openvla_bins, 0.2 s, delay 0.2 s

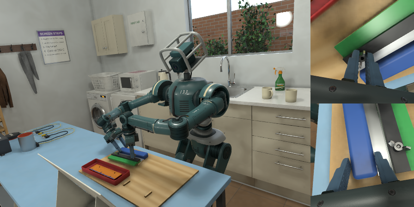R -193 267 1297, 61 78 -16, -56 28 -78, 45. L -122 276 1167, 12 96 24, -12 -23 97, 13. Base. Camera 599, -11 -96 -25

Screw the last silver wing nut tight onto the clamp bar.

128 128 128 128 128 128 72 128 128 128 131 152 134 15 128 128 128
